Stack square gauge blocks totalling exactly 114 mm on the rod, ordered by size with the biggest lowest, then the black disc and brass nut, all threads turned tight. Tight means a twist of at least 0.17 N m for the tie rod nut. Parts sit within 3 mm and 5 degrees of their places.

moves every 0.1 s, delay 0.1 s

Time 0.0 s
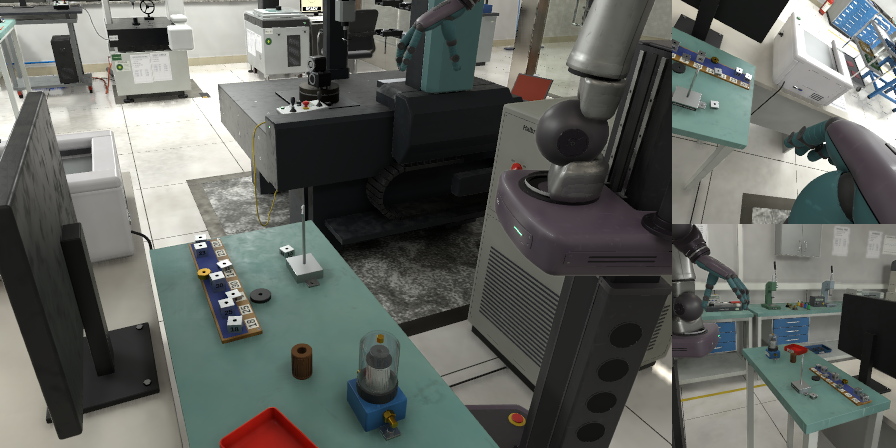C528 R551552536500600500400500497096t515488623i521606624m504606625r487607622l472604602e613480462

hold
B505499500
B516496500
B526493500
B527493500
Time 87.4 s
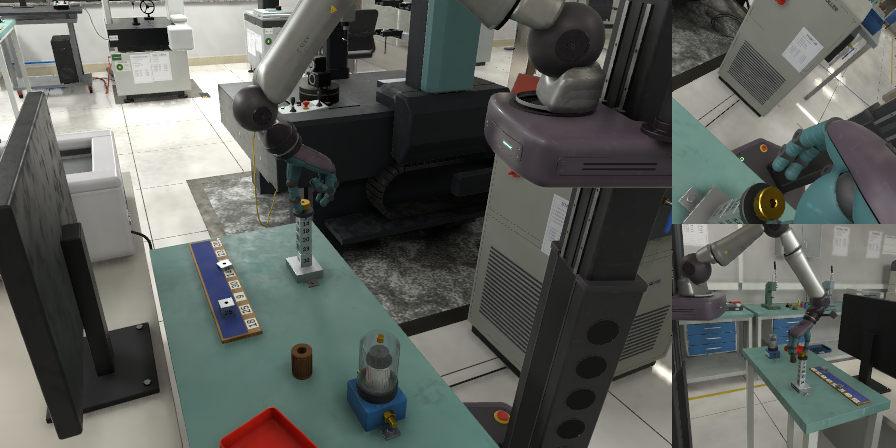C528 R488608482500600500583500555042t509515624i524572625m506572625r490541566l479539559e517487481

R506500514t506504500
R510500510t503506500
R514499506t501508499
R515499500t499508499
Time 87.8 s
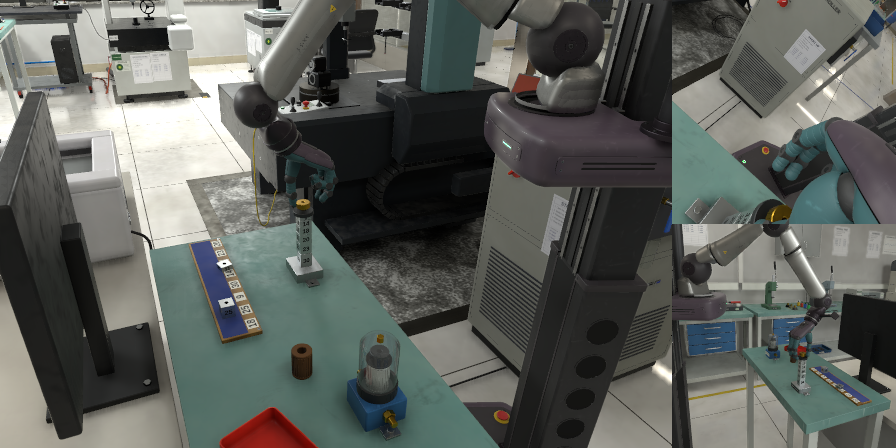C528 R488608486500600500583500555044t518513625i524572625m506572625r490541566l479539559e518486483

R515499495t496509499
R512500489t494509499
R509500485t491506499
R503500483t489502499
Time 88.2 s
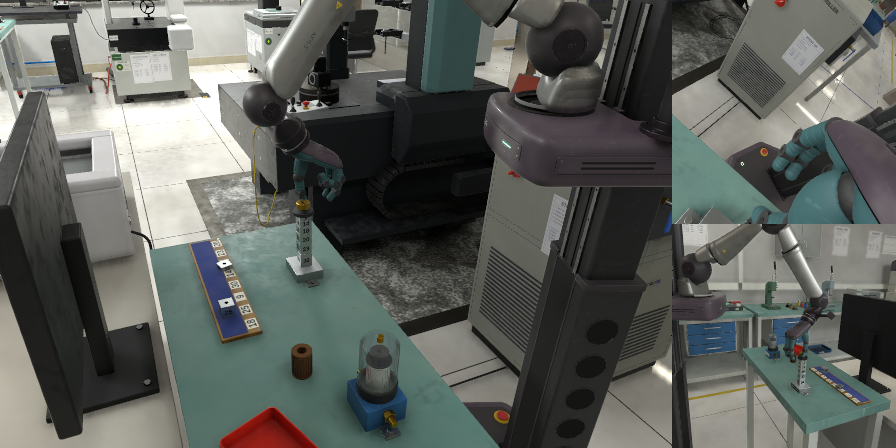C528 R492608487500600500584500555034t523523624i524572625m506572625r490541566l479539559e519484484

R496500483t488496500
R490501486t490491501
R486501491t494488502
R485501498t499485503
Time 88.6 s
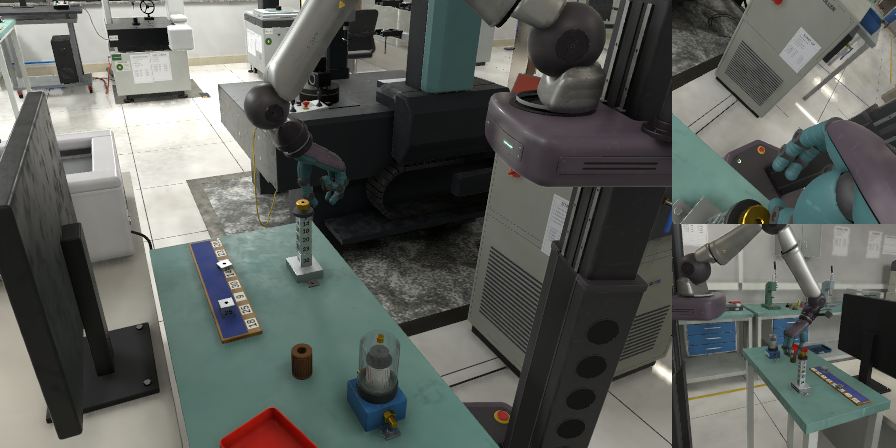C528 R493608482500600500584500555025t511532622i524572625m506572625r490541566l479539559e519485482

R486501504t503486503
R490500510t506490502
R495499514t508495501
R501499514t507500500
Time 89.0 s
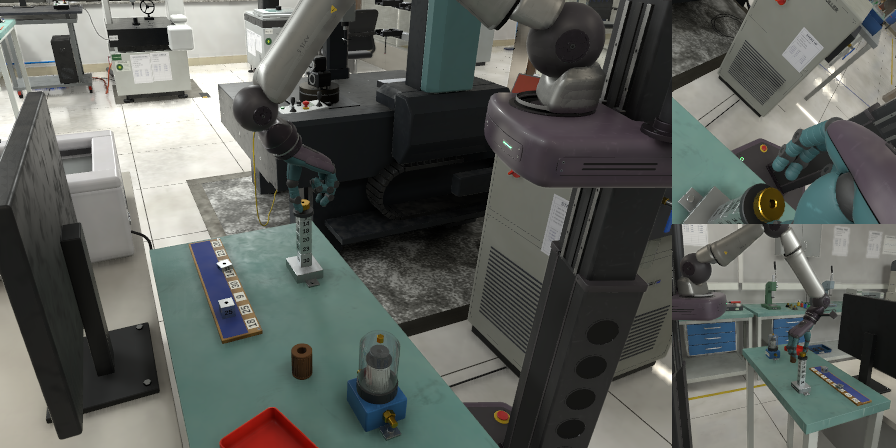C528 R488608482500600500583500555042t509515625i524572625m506572625r490541566l479539559e517487482

R506499513t507504500
R510500510t504506500
R514500506t502509500e503494500
R515499501t500511499
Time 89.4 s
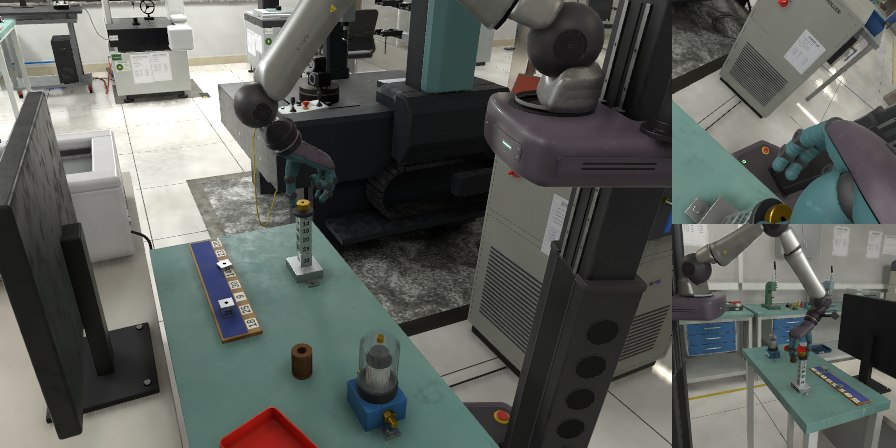C528 R488608486500600500583500555046t517511625i524572625m506572625r490541566l479539559e518486484

R515499496t498512499
R513500490t494511498
R509500485t492508499
R503500483t490503499
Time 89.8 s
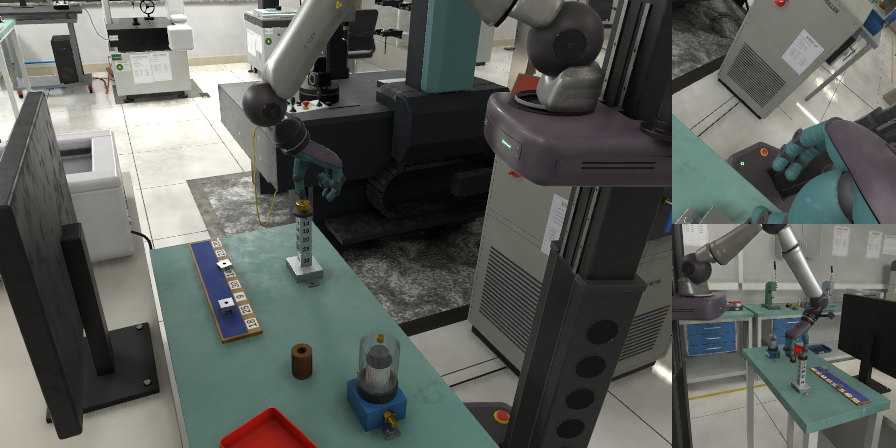C528 R492608487500600500584500555034t523523624i524572625m506572625r490541566l479539559e519484484

R496500483t490497500
R491501486t491492501
R487501491t494488502
R485501497t497485503
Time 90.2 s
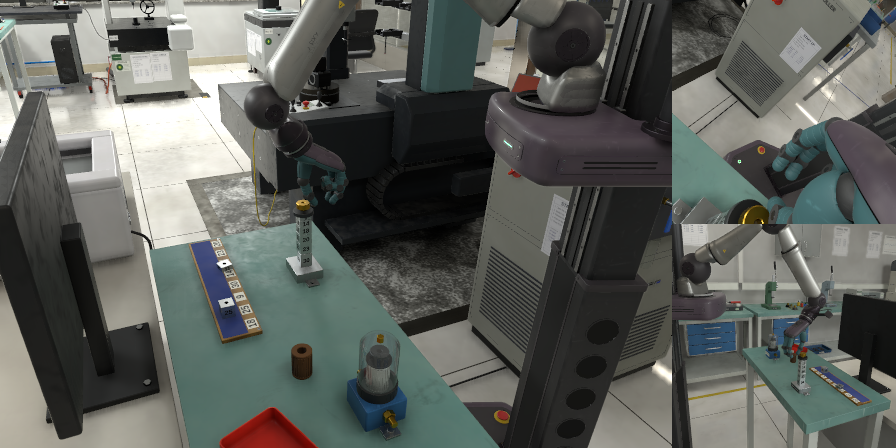C528 R493608482500600500583500555024t512533621i524572625m506572625r490541566l479539559e518485482

R485501504t502484503
R489500510t506487502
R494499514t509493502
R501499515t509498501
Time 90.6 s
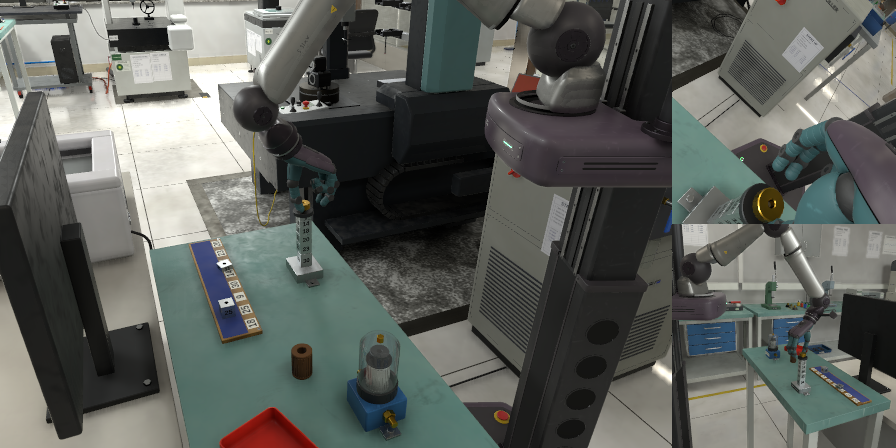C528 R488608482500600500583500556041t508516624i524572625m506572625r490541566l479539559e517487481

R506499513t507503501
R510499510t505506500
R513499506t502508499
R515500501t500510499
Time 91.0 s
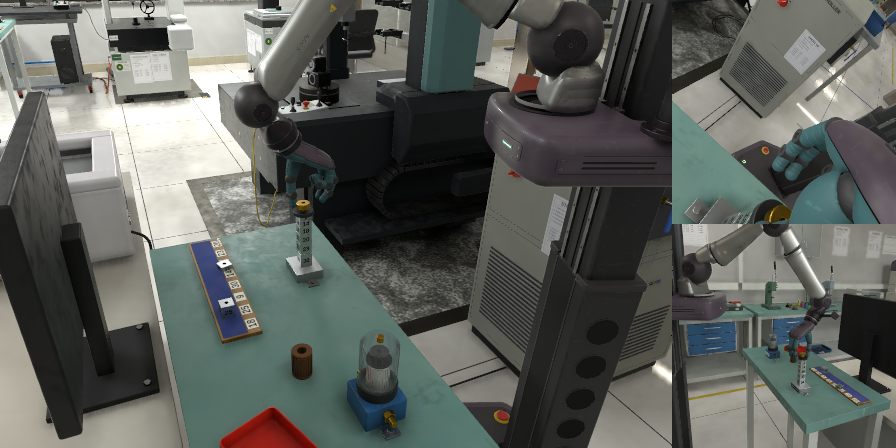C528 R488608486500600500583500555046t518511625i524572625m506572625r490541566l479539559e518486483

R515500495t497511499
R512500490t494511499
R509500485t492508499
R503500483t490503499
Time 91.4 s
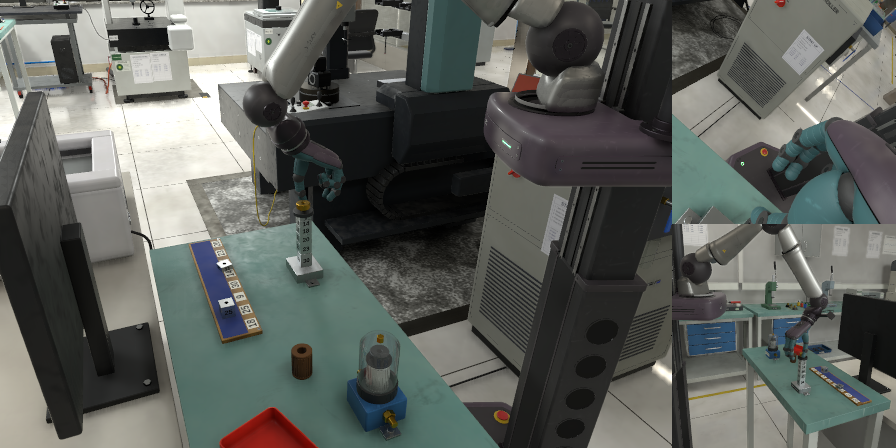C528 R492608487500600500584500555035t524522624i524572625m506572625r490541566l479539559e519484484

R496500483t489498500
R490500486t490493501
R486501491t493489502
R485501497t497486502
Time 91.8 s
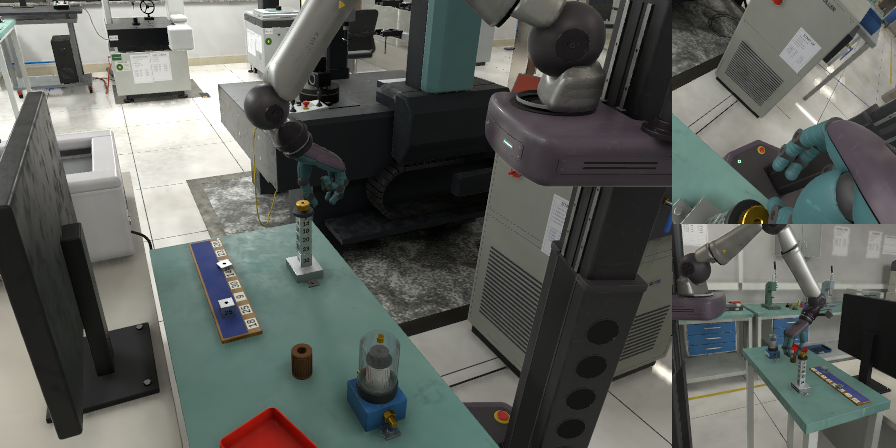C528 R493608482500600500584500555024t512533622i524572625m506572625r490541566l479539559e518485482

R485501502t502484503
R484500501t506485502
R483499498t510490502
R488499495t508496501
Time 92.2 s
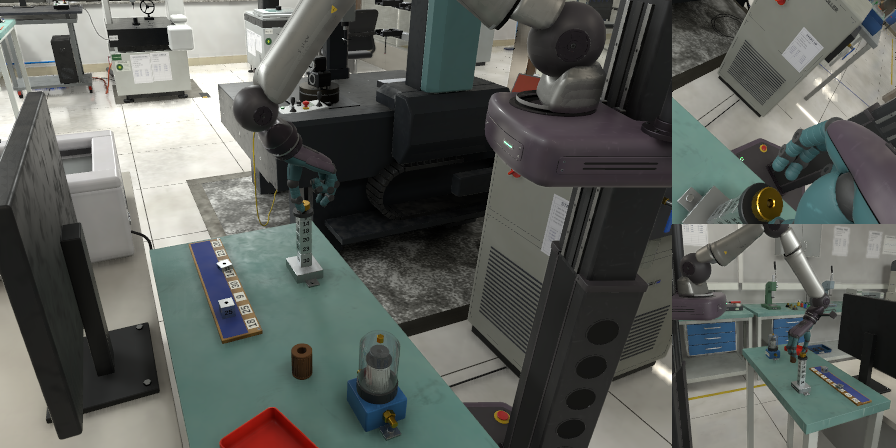C528 R488608481500600500583500556040t508517624i524572625m506572625r490541566l479539559e517487481

Rt504504500
Rt501507499
hold
R501500500
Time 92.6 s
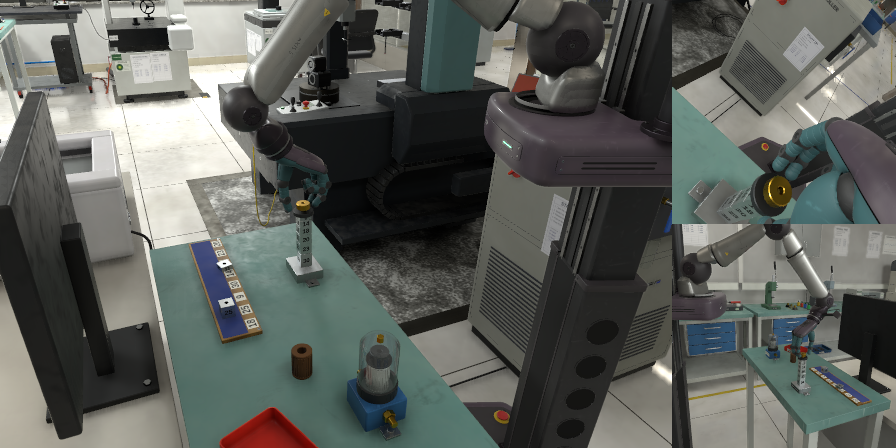C528 R484608480500600500583500555040t515517625i524572625m506572625r490541566l479539559e516489481

Rt500502500
hold
R501499501500499500500t500499500
R501499501500495500500t500505500i500497500m500497500e500498494
R501498500500489500500t500500501i500500501m500501500
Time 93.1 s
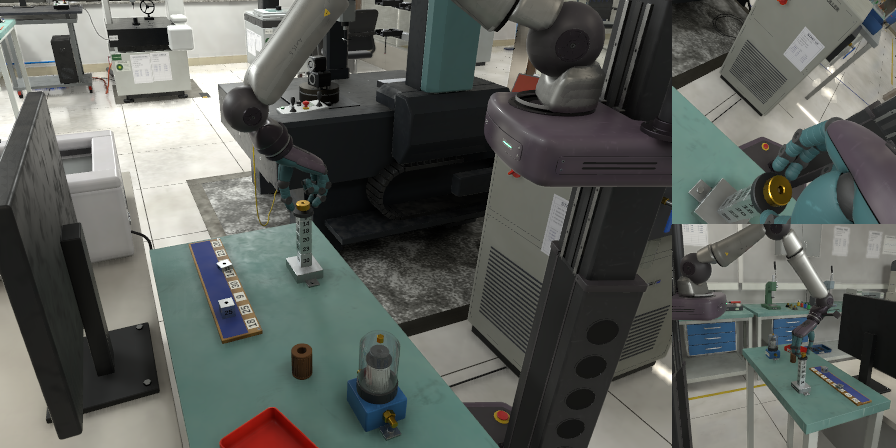C528 R484608480500600500583500556037t515521624i524572625m506572625r490541566l479539559e516489481

R501498500500479500500t501509499i500496500m500497500r500500499l500500499
R501498500500470500500t500499500i500499500m500500501r500499500l500500501
R502499500500464500500t500499500i500500499
R502499500500462500500t499503500i500495500m500495500r500500501
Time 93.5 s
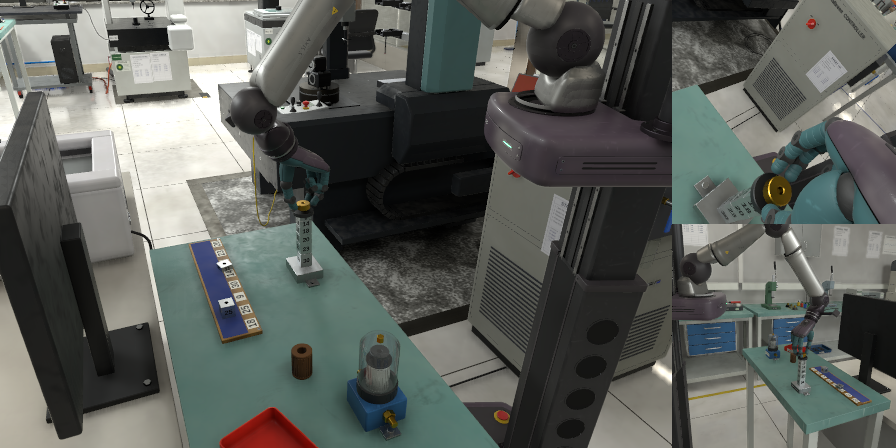C528 R484608480500600500567500574030t516525624i524570625m506570625r490540566l478539559e517486478

R502500500500465500500t500504500i500495500
R501501500500472500500i500496500m500494500
R501501500500488500500t500504500i500495500m500495500
R501500500500507501500m500498500
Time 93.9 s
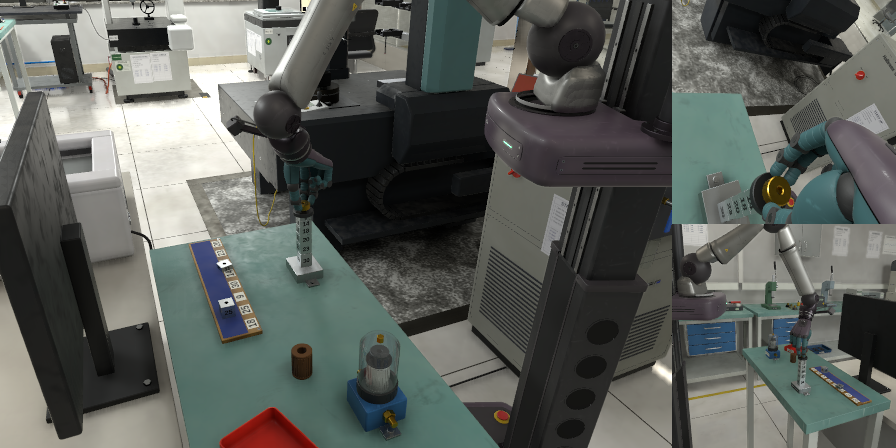C528 R485608480500600500536500593023t515528624i524566625m506565626r490540566l478539560e519482475

R500500501500530501500t500504500i499500500m500500499
R500500501500549500500t501510497i499495498m500494497r500500499l501500498
R500500501500560500500t503521493i498489496m499488495r500500497l501500497
R500500501500565500500t505528489i498485495m499485494e493529539
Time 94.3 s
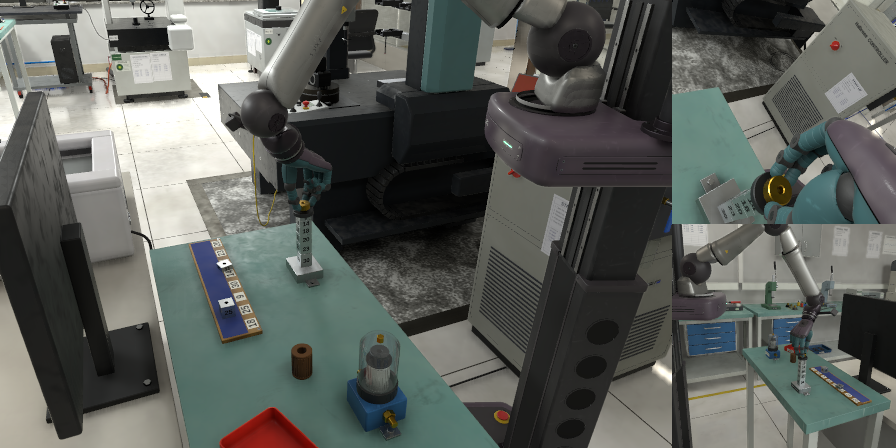C528 R484608480500600500564500577020t513530624i524564625m506565625r490540566l479539559e518485477

R501499501500566500500t506529488i498485495m499484494r500500497l501500497e499533560
R501499502499567500500t506529488i498484494r500500497e507538577
R501499502499567500500t506528489l500500498e516542585
R501499502499567500500t506527489i497485495r500500497l500500498e526542585
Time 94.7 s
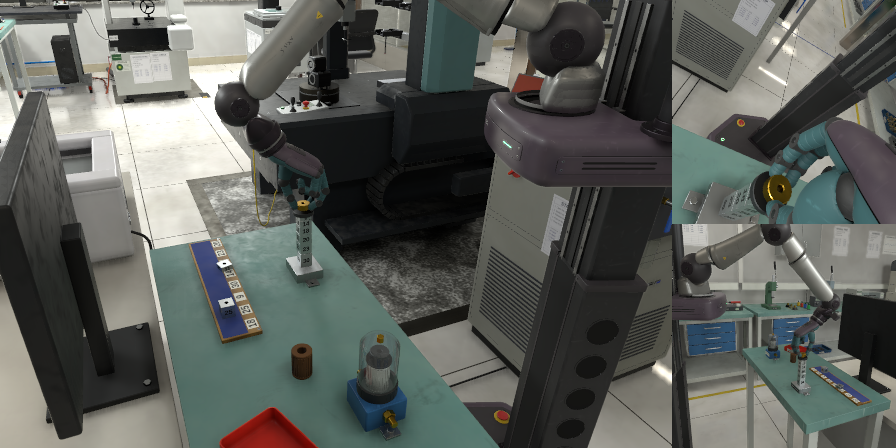C528 R484608480500600501599500514017t513531624i525563625m506563625r490540562l479539556e516495493

R501499502499567500500t507525490i497487496m500486494r500500497l500500498e536543584
R501499502499567500500t508523492i497488497m500487495l500501498e546543581
R501499502499567500500t509521493i497490497m500488495r500501497l500501498e553540574
R501499502500567501500t510520493i498491497l500501498e557531564
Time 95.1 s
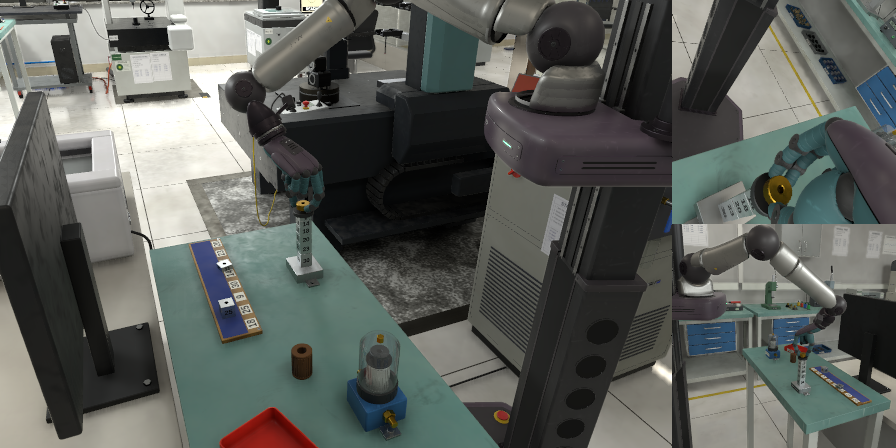C528 R485608480500600501582500443017t511530624i524562625m507564625r490540559l479540553e525508520

R501499501500568501500t509518495i498493498m499489496l500501498e559520554
R499499499500568501500t505516495i499495498r499501499
R499499499499568501500m498485494l500501499e556498535
R498498499499568502500t500513495m499484493r500501499
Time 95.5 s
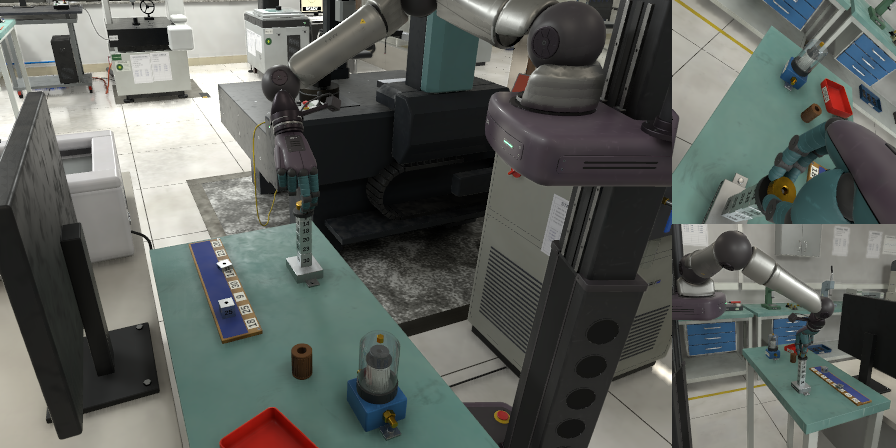C528 R486609481501600501521501402014t519534623i524560624m506567626r490541557l478541551e543515539

R497498499500568502500t500514495i498495499m499482493r500501499
R496498500500566502500t501517494i498494498m499481492r500502499
R497499501500554502500t500521492i498491497m499480492e501444482
R497498503500541502500t498519493i499494498
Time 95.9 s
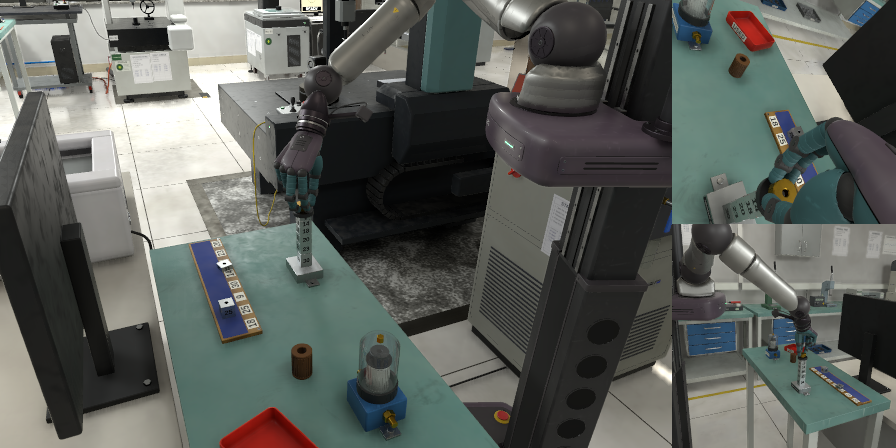C528 R486609480502600500458501409013t520534623i523558624m506566626r490542556l478542551e555506544

R497498503500524502500t498518494i499496499m500482493
Rt499517494i499498499m500485494
Rt500516495i499499500m499485494
Rt500513496i499501500m499487495
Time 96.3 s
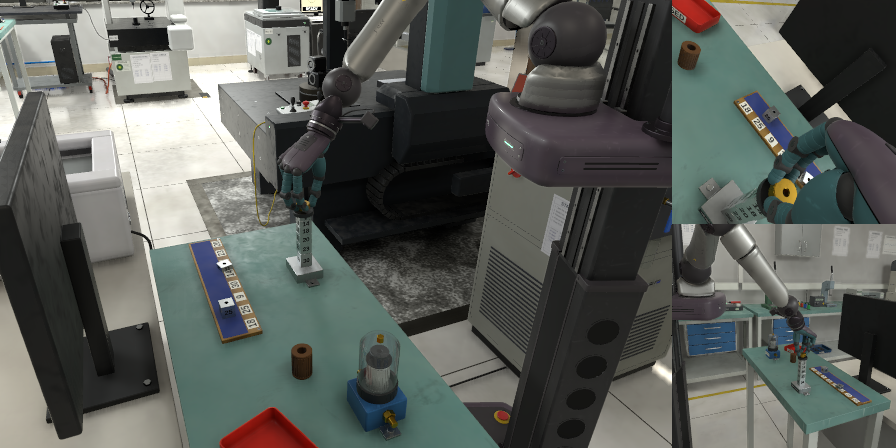C528 R486608479501600499429500430014t516533624i524557624m507566626r490543556l478542551e553494538

Rt500511496i499502500m499488495
R496499505501501501500t500510497i499502500
R497499505501498501500t500505499i500499500m500494498e503504504
R499498503501493501500t498501500i500496499m500501500e508513510
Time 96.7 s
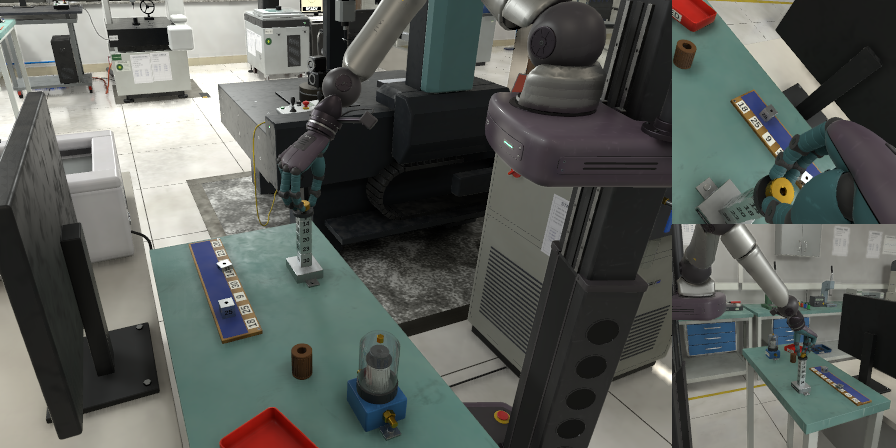C528 R486608480501600499428500431017t518532624i524562625m507565626r490543556l478542551e553493537

R499498503501482501500t497499500i500498500m500503501
R500499503501467500500t498497499i500500499m500505500
R499499503501453500500t498493500i499506500m500508500r500499502l500499501
R500499503500443501500t498493499i499508499m500505499r500496504l500500503
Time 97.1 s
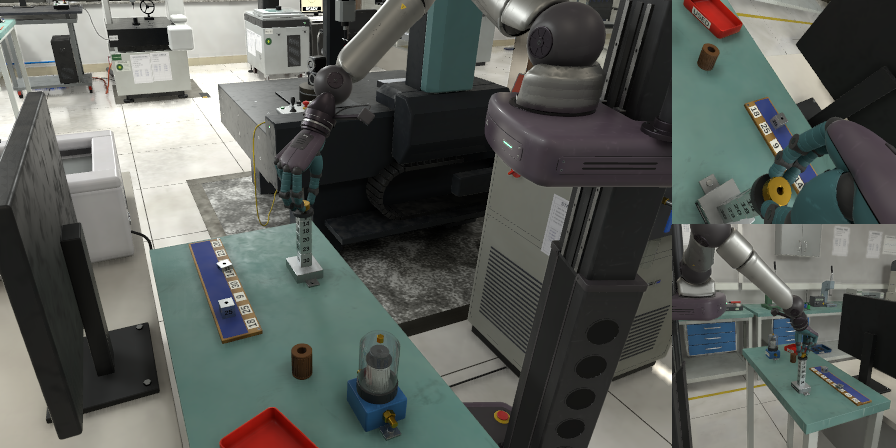C528 R485608480501600500445500416023t517528624i525564625m507569626r490543556l478542551e556502543

R500499501500438501500t498494500i499508499m500502499r500499505l500499503
R501499500499436500500t499498500i499506499m500499499r500499503l501498506
R501499499500435500500i500502501r500501505
R501499498500435500500i500499501l500500503
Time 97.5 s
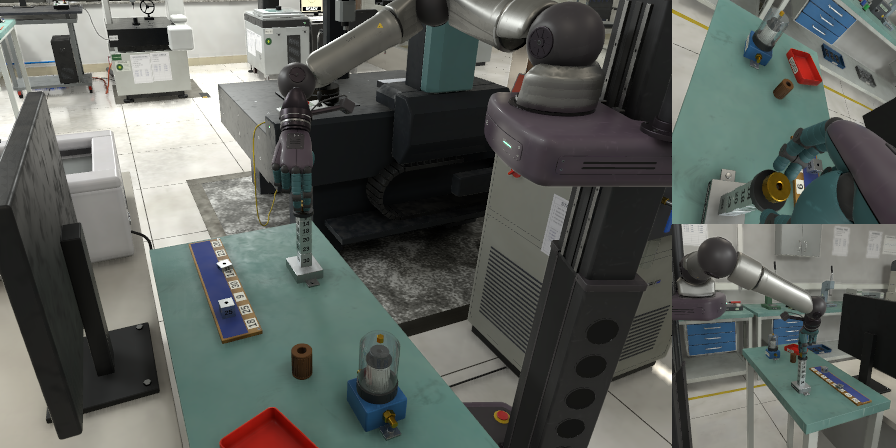C528 R485608481500600500510500401036t515522624i523573624m507572625r490541561l478540556e552520545

R501499498500435500500l500500502
R501499498500435499500i500498500r500500502
R501500498501435499500
R500500498501435499500r500499501l501500501
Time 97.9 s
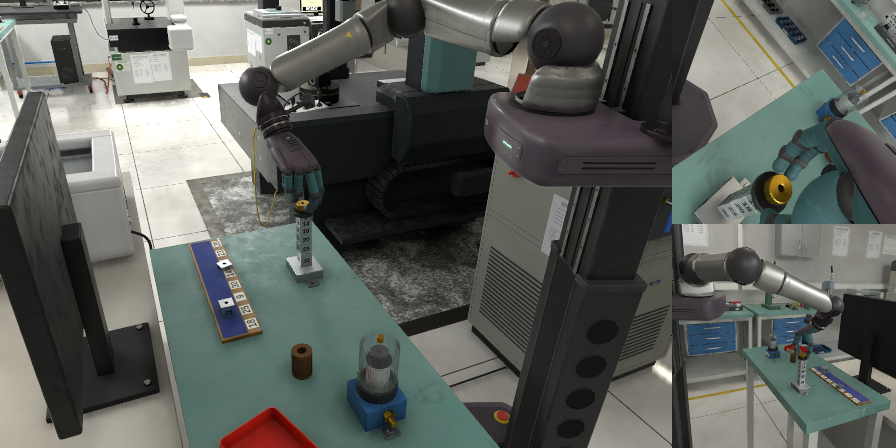C528 R485608481499600499574500432034t515522624i523571625m507572625r490541565l478539559e537525535

R500500498501442500500t500510500i500490500m500490500r500499501
R500500498501454500500t500507499i500497499m500496499r500499500
R501500499t500503500i500496500m500496500r500500501
R501500500501494500500t500503500m500501500
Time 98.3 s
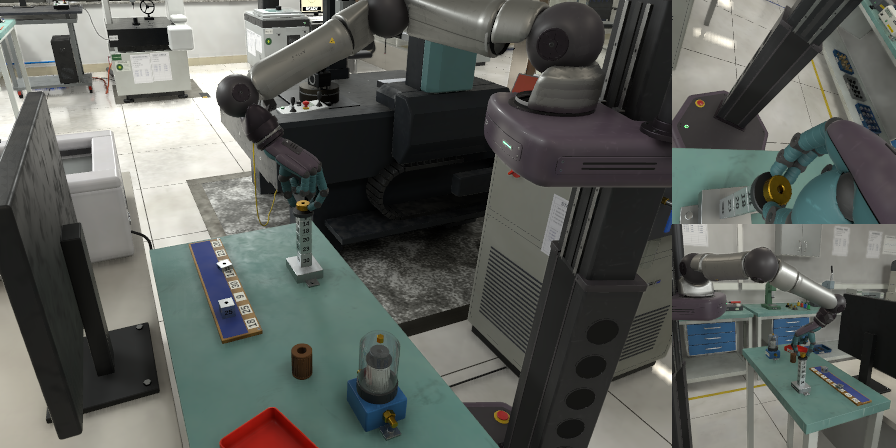C528 R484608480500600499599500487023t515529624i524566625m507567625r490540566l479539559e526523524

R501500501500519500500t500502500i500501500
R501500501500543500500t500503500
R501500501500560500500t500503499i500497499m499497499
R502499501500568500500t501514496i499491498m499491497r500500497l500500498e541505539
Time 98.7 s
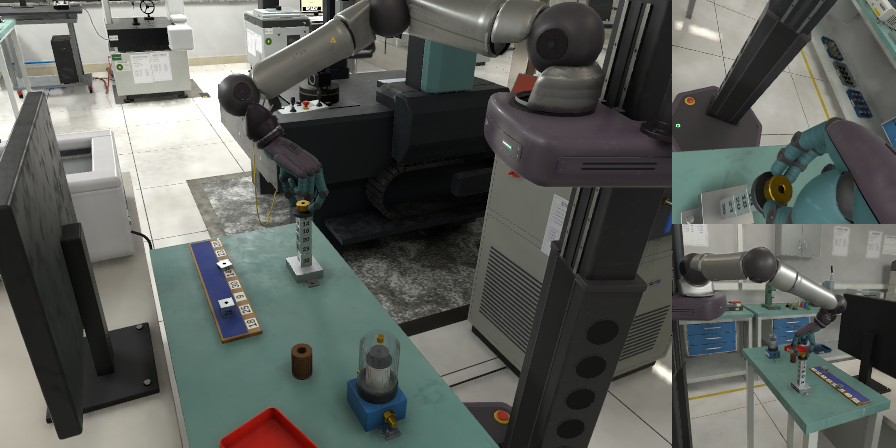C528 R484608481499600500594501465023t515530624i524567625m507568626r490540566l479540559e527524525

R502499501499572500500t503525491i498485497m499486495
R502499500499573500500t504531487i498484495m499485494r500500497l500500497
R501498499499573500500m499484493r500500497
R499498498499573501500t506529487m499481492r500500497l501501498
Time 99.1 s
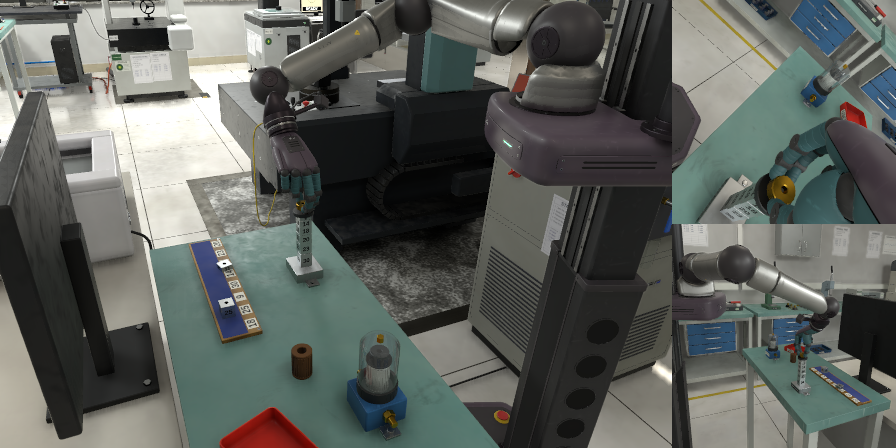C528 R485609481500600501541501409016t512533623i524561624m506568625r490540563l479540557e541524539

R499498498499566501500t510528488r500500497l501501498
R499498498499552501500t513526489i496489496r500500497l501501498
R498498499499534501500t515524490i496491497m500483493l500500498
Rt517523491i496492497r500501497l500500498
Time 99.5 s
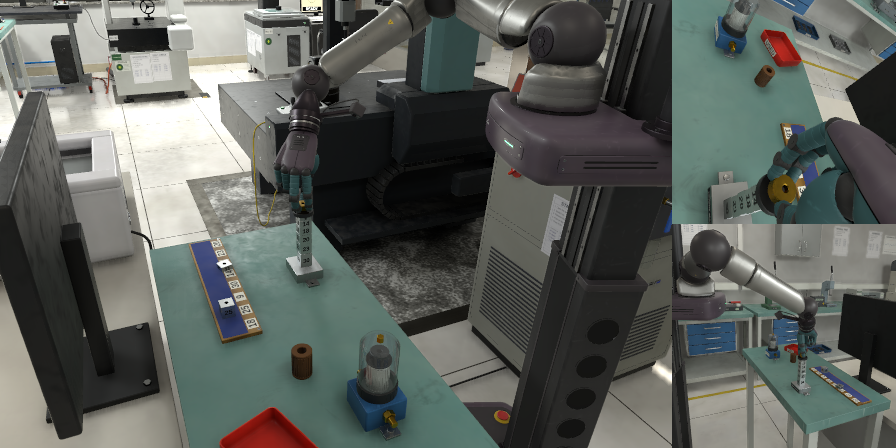C528 R486609481501600500474501403014t506534622i525560624m506567625r490540560l479541554e556516546

R497498500500509502500t518521493i497494498m500486495l500500498
Rt519520493m500487495l500500498
Rt520519494i497494498m500486495r499501498l500501498
Rt516517494i497490497m499489496
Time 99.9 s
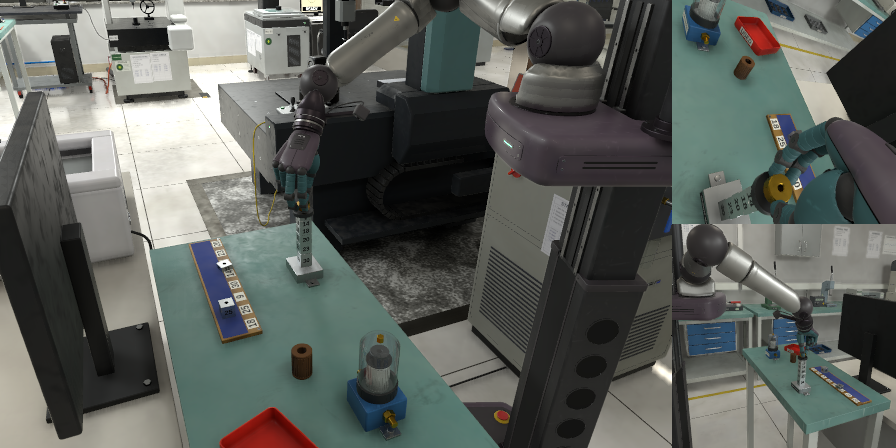C528 R485608481500600500464499407017t511533623i525564625m506565625r490541557l479541552e558513547

Rt510513496i497491497m500495498r500501499
R504498498t502505499i499496499m500501500r500500501l500499501
R503497498t498499500i500500499m501504501r501499501l500499501
Rt498497500i500502500m500506501
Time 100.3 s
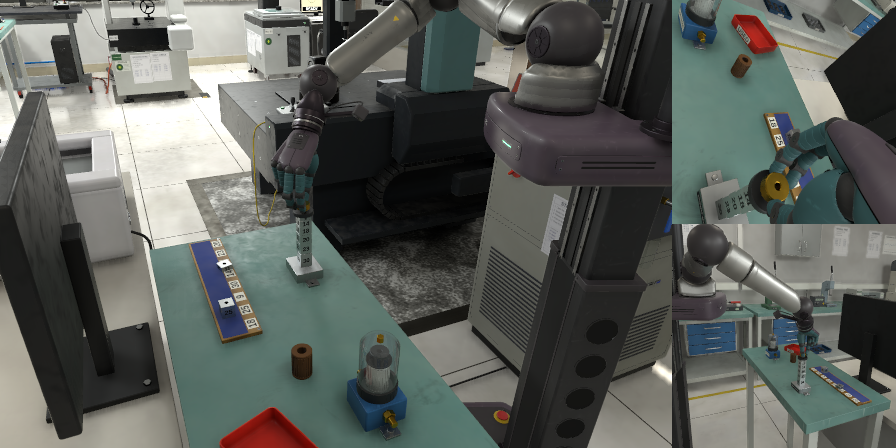C528 R484608481499600500463499407018t512532624i525566626m506563624r490542557l478541552e558513547

R503496499t499499500i500500499m500503501
R502492499t500498500i500502500m500503500
R501485500t501489500i500509500m500509500r500500502l501500502
R501471499t503486500i499511500m501514499r500498503l500500503
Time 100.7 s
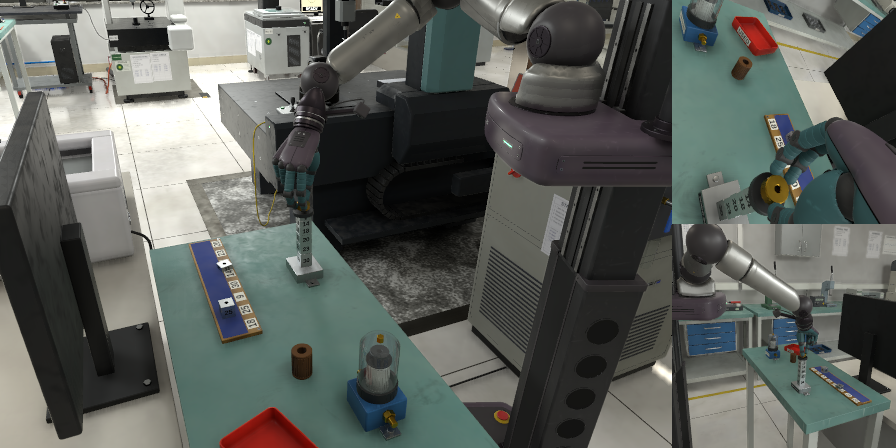C528 R485607481500600500463500407024t511529624i525568625m506568625r491541557l478541552e558512547

R501458499m500509500r499499505l500499503
R502450499t503494500i499504500m500503500l501498503
R501448499l501498503
R501457499r500500502l501499503
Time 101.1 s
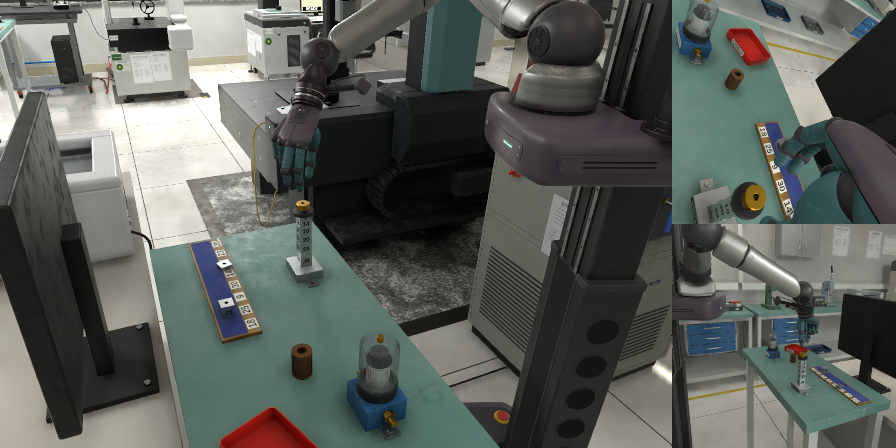C528 R485594481499600500463500407047t514516624i524578625m506578625r490540562l479539556e561505546

R501468499r500500502
R501482499r500500502
Rr500500502l500500501
hold
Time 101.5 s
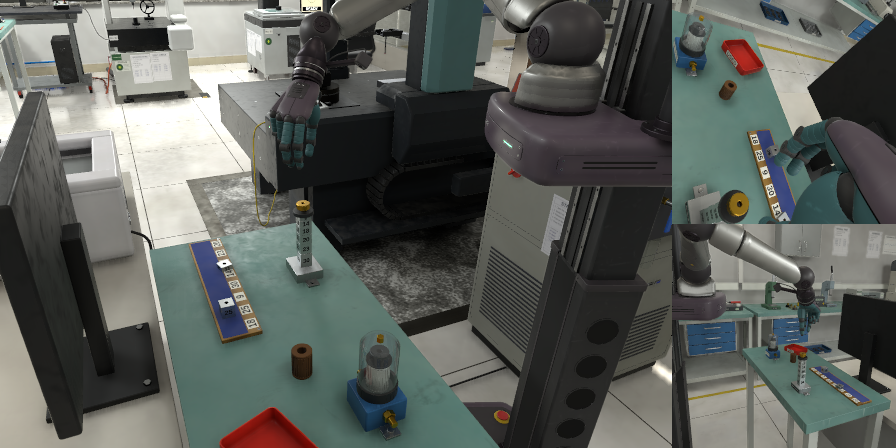C528 R485584481500600500463500407047t515516624i524578625m506578625r490540564l479538558e564498545

Rl500501501
hold
hold
hold
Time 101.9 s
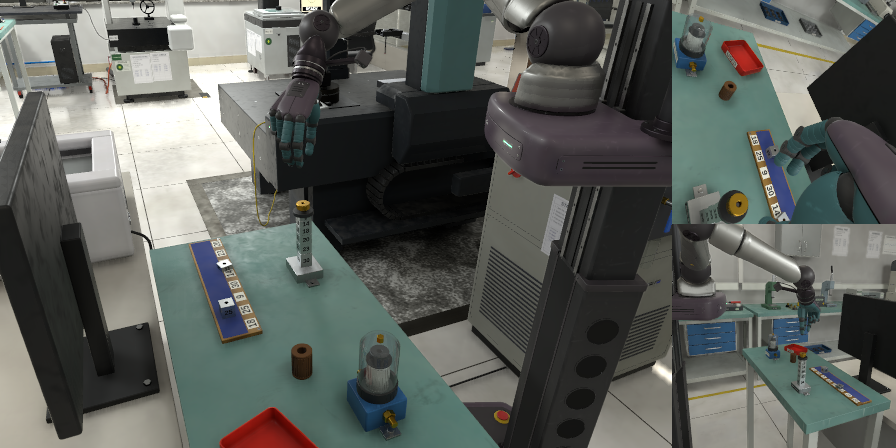C528 R485583481500600500463500407047t515516624i524578625m506578625r490540566l479539559e564498545

hold
R502499499
hold
hold
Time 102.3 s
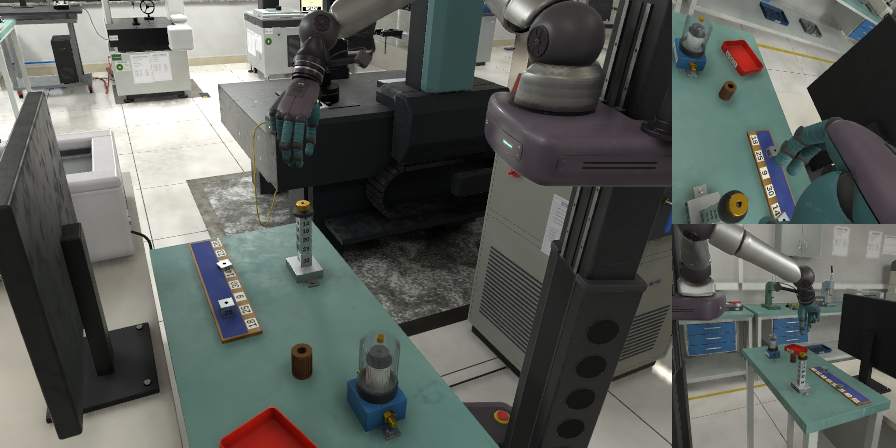C528 R485583481500600500463500407047t515516624i524578625m506578625r490540566l479539559e564498545

hold
hold
hold
hold
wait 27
done
